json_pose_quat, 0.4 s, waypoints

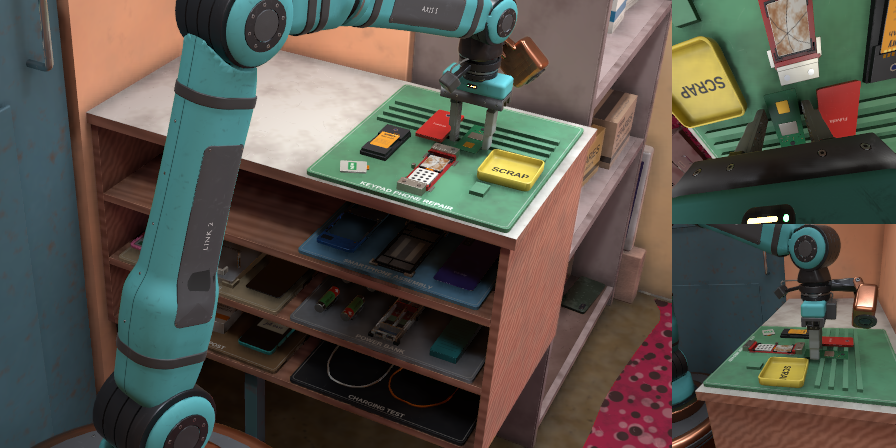R 723 -205 849, 0 0 -100, 1 100 0, 49. Camera -918 -761 1738, 76 37 -53, 46 -89 4
{"arm": {"position": [0.723, -0.205, 0.849], "rotation": [0.000, 0.003, 1.000, 0.002], "gripper": 0.049}}

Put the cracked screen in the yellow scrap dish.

{"arm": {"position": [0.677, -0.191, 0.871], "rotation": [0.001, 0.003, 1.000, 0.001]}}
